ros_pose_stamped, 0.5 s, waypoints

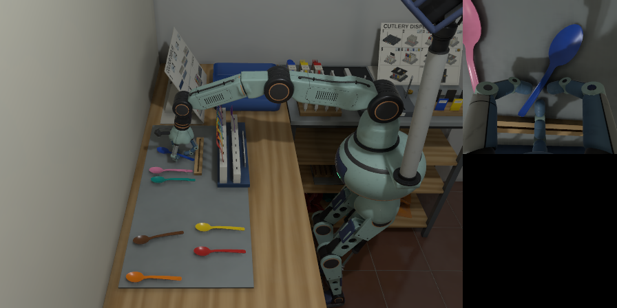R 717 -30 860, 10 -3 -99, -37 -93 -1, 27, tips 0 -21 132, 18 11 133, -19 11 132. Base. Camera 531 1266 1973, -1 -76 -65, -100 0 2
pose: {position: {x: 0.7172, y: -0.0296, z: 0.8602}, orientation: {x: 0.981, y: -0.187, z: 0.054, w: 0.003}}
gripper: {position: 0.0267}
thumb: {thumb_x: 0.0000, thumb_y: -0.0215, thumb_z: 0.1324}
index: {index_x: 0.0182, index_y: 0.0106, index_z: 0.1327}
middle: {middle_x: -0.0186, middle_y: 0.0109, middle_z: 0.1323}
base: {forward: 0.0000, left: 0.0000, turn_left: 0.000}

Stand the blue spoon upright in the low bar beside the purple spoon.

pose: {position: {x: 0.7172, y: -0.0296, z: 0.8582}, orientation: {x: 0.981, y: -0.187, z: 0.055, w: 0.003}}
gripper: {position: 0.0105}
thumb: {thumb_x: 0.0000, thumb_y: -0.0141, thumb_z: 0.1304}
index: {index_x: 0.0089, index_y: 0.0051, index_z: 0.1286}
middle: {middle_x: -0.0103, middle_y: 0.0062, middle_z: 0.1290}
base: {forward: 0.0000, left: 0.0002, turn_left: 0.000}
